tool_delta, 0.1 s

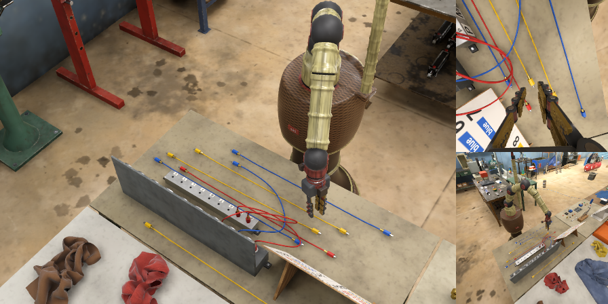R 230 1667 1127, 5 100 -7, 85 0 53, 28. Base. Camera 1792, -4 76 65, 100 6 0

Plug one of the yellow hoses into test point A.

R480498529497498467500 B500500500
